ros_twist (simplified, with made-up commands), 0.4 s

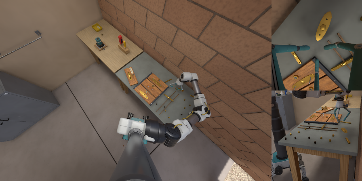R 593 -385 43, 4 0 -100, -96 26 -4, 53, tips 0 -33 174, 29 16 174, -28 17 174. Base. Camera 33 2 1124, 35 8 -93, 21 -98 -1

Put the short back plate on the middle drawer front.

twist: {linear: {x: -0.010, y: -0.123, z: -0.044}, angular: {x: -0.01, y: -0.02, z: 0.17}}
gripper: {position: 0.053}
thumb: {thumb_x: 0.000, thumb_y: 0.000, thumb_z: 0.000}
index: {index_x: 0.000, index_y: 0.000, index_z: 0.000}
middle: {middle_x: 0.000, middle_y: 0.000, middle_z: 0.000}
cmd_vel: {linear: {x: 0.000, y: 0.000}, angular: {z: 0.000}}
